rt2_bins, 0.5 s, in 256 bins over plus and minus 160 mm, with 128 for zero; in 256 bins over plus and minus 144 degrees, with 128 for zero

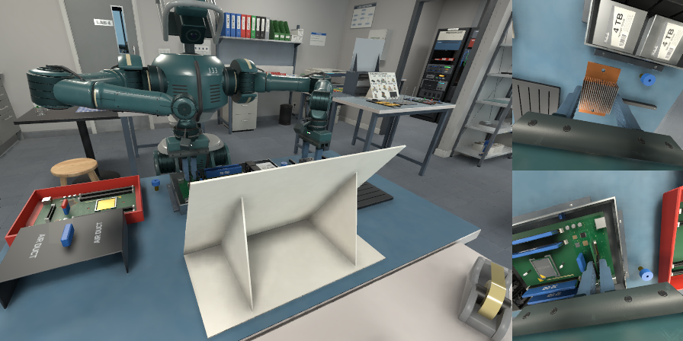R 397 -99 67, 0 0 -100, 0 -100 0, 9. L 455 305 78, 0 -1 -100, -100 0 0, 56. Base. Camera 1068 -214 419, -80 40 -44, 43 90 5

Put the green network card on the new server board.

0 129 128 124 128 128 128 241 128 128 128 128 128 128 144 128 128 128
